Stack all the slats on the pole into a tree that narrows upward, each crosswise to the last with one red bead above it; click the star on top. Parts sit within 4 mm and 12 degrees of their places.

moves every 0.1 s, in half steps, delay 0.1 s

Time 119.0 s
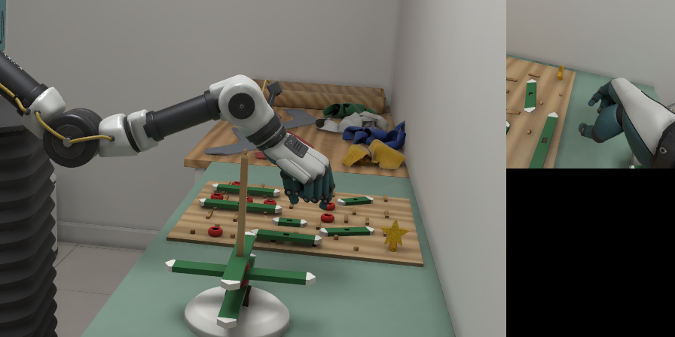C517 R531604551513594532592500461023t515520624i515573626m507543575r490540566l478539559e426580555

R512546577
R507532556500502498500
R503514530
R499504513500502500500
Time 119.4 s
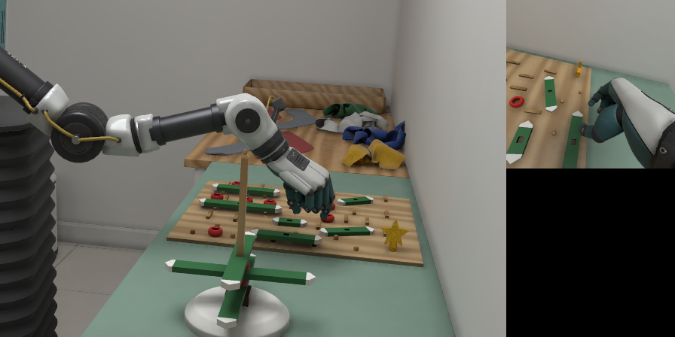C517 R534613564514594531592500460023t515520624i515573626m507543575r490540566l478539559e425581567

hold
hold
hold
B501503500
B504512500
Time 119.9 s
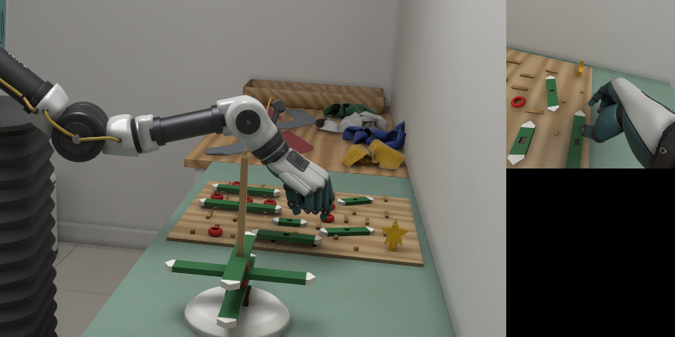C517 R534614565514594531591500459023t515520624i515573626m507543575r490540566l478539559e425581568

B508525500
B513539501
B516550501
B519558501
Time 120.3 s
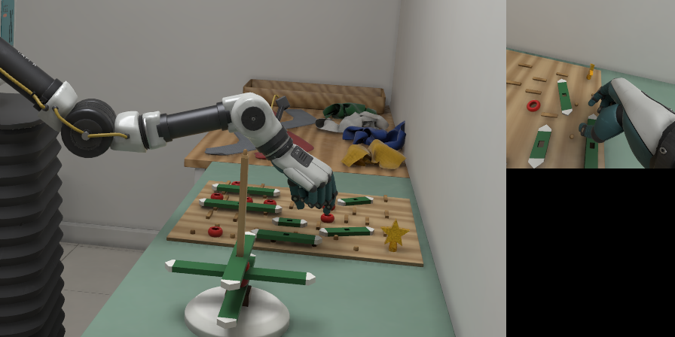C517 R537614577514594532591500459023t515520624i515573626m507543575r490540566l478539559e428580577

B520561501
B520561501
B519559501
B517553500
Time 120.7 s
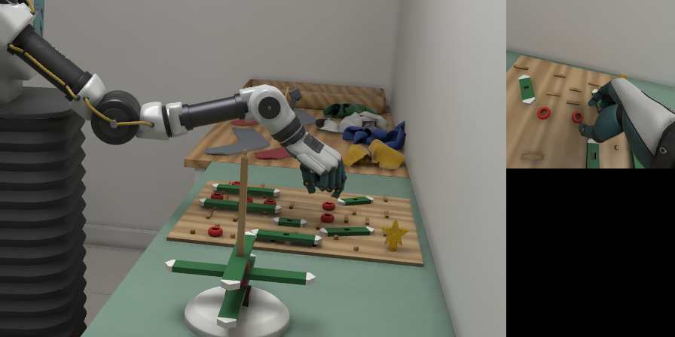C517 R545614603514594531591500460023t515520624i515573626m507543575r490540566l478539559e435581602

R496496501 B514544500
B510531501
B505518501
hold
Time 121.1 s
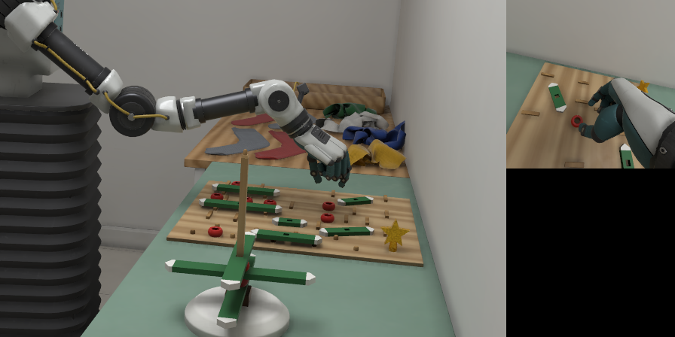C517 R549614621514594531592500460023t515520624i515573626m507543575r490540566l478539559e440581621

hold
hold
hold
hold
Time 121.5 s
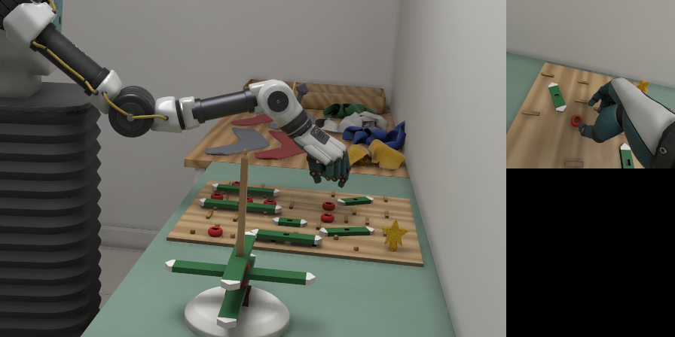C517 R549614619514594532591500460023t515520624i515573626m507543575r490540566l478539559e440581622

hold
hold
hold
hold
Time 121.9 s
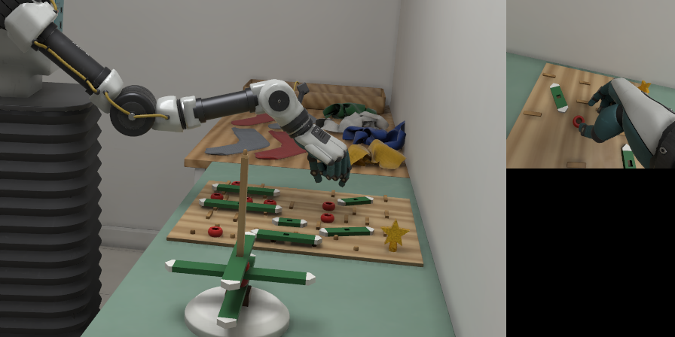C517 R549614621514594531592500460023t515520624i515573626m507543575r490540566l478539559e441581622

R499506504
R500518508
R501536512
R501546512
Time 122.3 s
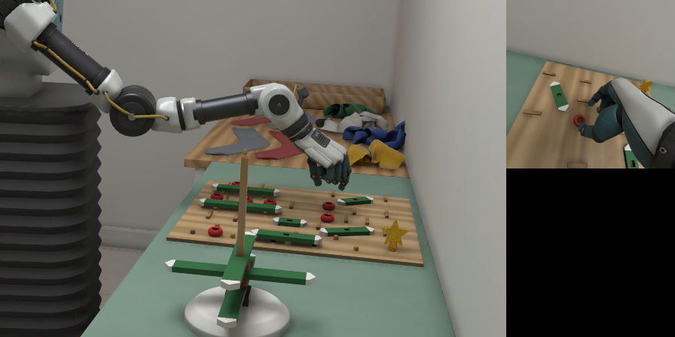C517 R550617621514594531592500460023t515520624i515573626m507543575r490540566l478539559e441581623

R500548508
R499536504
R498524500
R498516500
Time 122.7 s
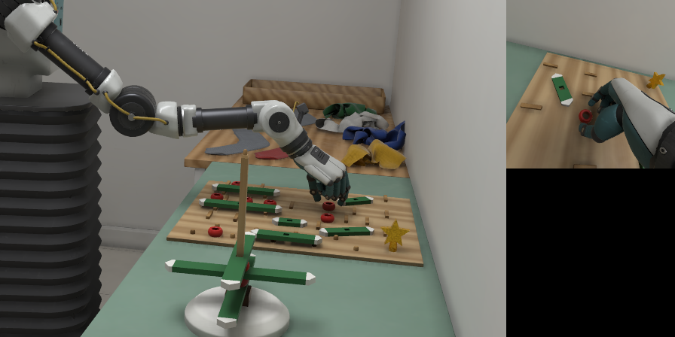C517 R550626623514594531592500460023t515520624i515573626m507543575r490540566l478539559e440581623

R498508500
hold
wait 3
Rt500505500i500493500
hold
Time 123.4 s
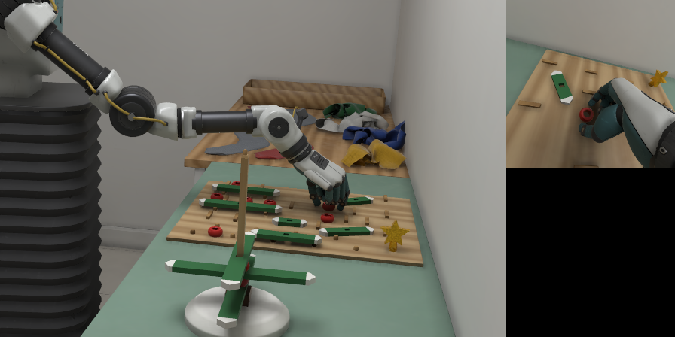C517 R550628622514594531592500460023t515520624i515573626m507543575r490540566l478539559e440581623

Rt500505500i500493500
Rt500504500i501493500
Rt500504500i501493500
Rt500504499i500494498m499500499
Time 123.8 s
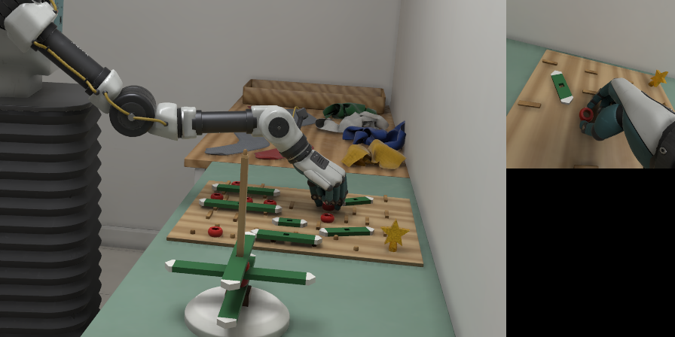C517 R550628622514594531592500460014t515525624i515566626m507543575r490540566l478539559e440581623

Rt501511497i501489496m500500497r500500498l501500498
Rt501517495i502484494r500500497
Rt502518495m500500497r500500497l501500497
Rt501518495i503483494m500500497r500500497
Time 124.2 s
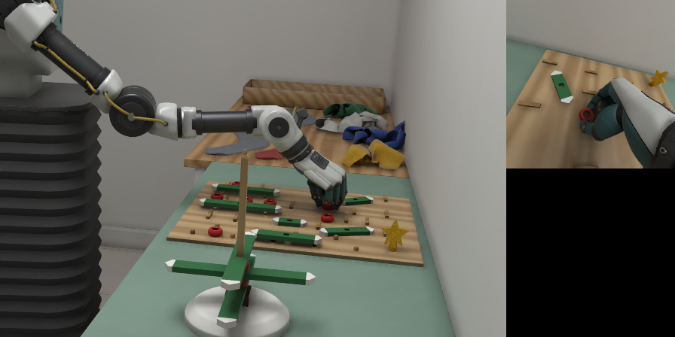C517 R550628622514594531592500460013t515525624i515563625m507543572r490540564l479539558e440581623

Rm500500497r500500497l501500497
Rm500500497r500500497
Rm500500497r500500497l500500498
Rm500500497r500500497l500500498
